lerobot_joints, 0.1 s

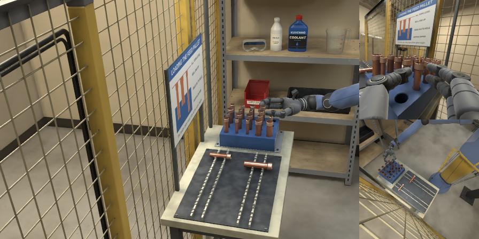R joints 26 62 -52 62 15 67 157, 816 -599 110, 58 81 9, 81 -58 6, 33, tips 0 -29 177, 15 27 178, -15 27 178. Torso joints 837. Base. Camera 139 1022 976, 52 -72 -46, -83 -55 -7
{"j1.pos": 25.9, "j2.pos": 61.9, "j3.pos": -51.6, "j4.pos": 61.6, "j5.pos": 15.2, "j6.pos": 67.3, "j7.pos": 156.7, "grip.pos": 22, "thumb_x.pos": 0.0, "thumb_y.pos": -28.7, "thumb_z.pos": 176.7, "index_x.pos": 15.2, "index_y.pos": 27.4, "index_z.pos": 177.8, "middle_x.pos": -15.2, "middle_y.pos": 27.2, "middle_z.pos": 178.0, "t1.pos": 837.0, "forward.pos": 0.0, "left.pos": 0.0, "turn_left.pos": 0.0}

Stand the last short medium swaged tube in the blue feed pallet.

{"j1.pos": 23.5, "j2.pos": 63.0, "j3.pos": -47.9, "j4.pos": 62.1, "j5.pos": 12.4, "j6.pos": 68.5, "j7.pos": 155.1, "grip.pos": 22, "thumb_x.pos": 0.0, "thumb_y.pos": -29.0, "thumb_z.pos": 176.7, "index_x.pos": 15.2, "index_y.pos": 27.8, "index_z.pos": 177.9, "middle_x.pos": -15.2, "middle_y.pos": 26.9, "middle_z.pos": 177.9, "t1.pos": 836.9, "forward.pos": 0.0, "left.pos": 0.0, "turn_left.pos": 0.0}
